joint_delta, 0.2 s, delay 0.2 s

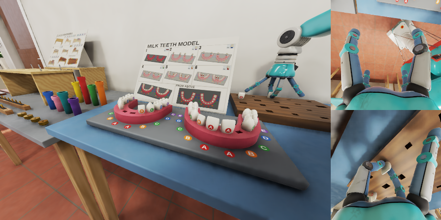R joints 45 105 -64 79 111 -71 -143, 352 -681 844, 1 0 -100, -61 79 0, 11, tips 0 -12 123, 94 0 111, 0 12 123, -94 0 111. L joints 118 48 -73 98 -59 98 -12, 391 91 1091, 0 0 -100, 0 -100 0, 126, tips 0 73 123, 73 0 123, 0 -73 123, -73 0 123. Torso joints 345. Base. Head -29 23. Camera 159 -44 971, 81 -44 -39, -48 -88 0

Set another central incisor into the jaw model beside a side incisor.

R512514513503501473501489t500511494i492500507m500485492r507500506 B500500500
